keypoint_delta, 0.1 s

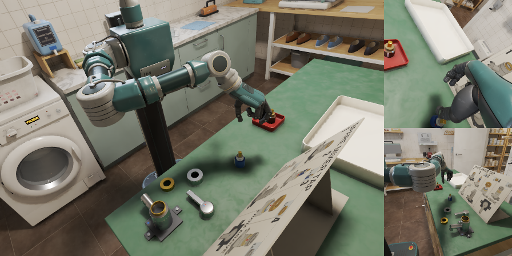R 137 452 593, 0 100 0, 98 0 -22, 50, tips 14 14 125, 24 79 126, 6 79 125, -10 41 66, -22 39 60. Camera 602, -8 62 78, 99 12 0

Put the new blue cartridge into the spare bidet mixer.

R475512462503500500494501502t500501500i500500500m500500500r500500500l500500500
